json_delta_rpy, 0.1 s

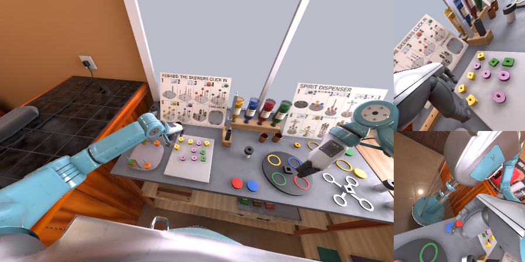R 347 -313 202, 0 0 -100, -59 81 0, 10, tips 15 29 124, 16 65 125, 6 44 74. L 498 170 84, -1 0 -100, -90 43 1, 29, tips 16 -16 107, 16 -77 107, 6 -44 74. Base. Head 9 49. Camera 111 12 621, 65 10 -75, 15 -99 0

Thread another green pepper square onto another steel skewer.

{"left": {"position": {"x": -0.8, "y": -22.8, "z": -6.4}, "rotation": {"roll": -0.2, "pitch": 0.0, "yaw": -0.8}, "grip": 0.30}}
